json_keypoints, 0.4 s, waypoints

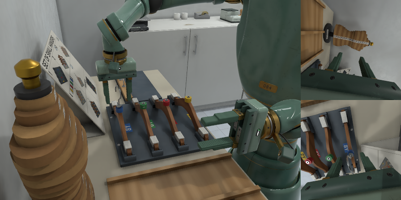R 557 -257 133, 0 0 -100, 95 -32 0, 56. L 540 78 189, 93 -36 0, 0 0 100, 52. Base. Camera 869 322 487, -53 -70 -49, -80 60 0
{"right": {"points": [557.1, -257.2, 253.3, 521.1, -244.7, 133.3, 592.8, -269.3, 133.2]}, "left": {"points": [428.6, 121.3, 188.7, 540.5, 78.1, 224.9, 540.4, 77.7, 152.8]}, "base": [0.0, 0.0, 0.000]}

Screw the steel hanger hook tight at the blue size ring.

{"right": {"points": [556.5, -256.8, 253.0, 525.0, -277.5, 132.9, 588.9, -236.9, 133.0]}, "left": {"points": [428.4, 121.2, 188.7, 540.3, 78.0, 225.0, 540.3, 77.6, 152.9]}, "base": [0.0, 0.2, 0.000]}
